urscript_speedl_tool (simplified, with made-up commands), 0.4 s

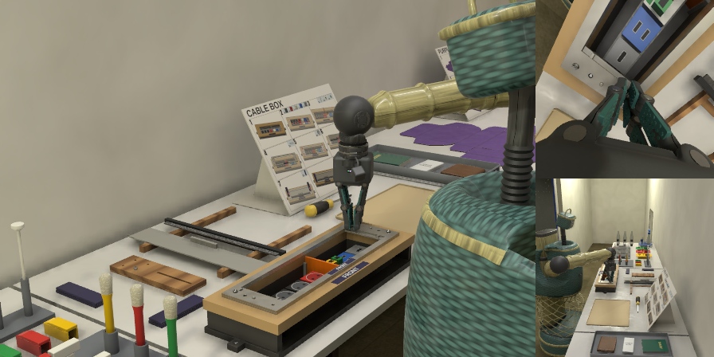R 176 603 1600, 1 100 -1, -97 1 26, 7. Base. Camera 698, -1 30 95, 100 2 0

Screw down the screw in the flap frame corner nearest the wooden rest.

speedl(in_tool([0.000, 0.010, 0.000, 0.01, 0.01, 0.88]), a=5)
rq_move(255)
set_base([0.000, 0.000, 0.000])
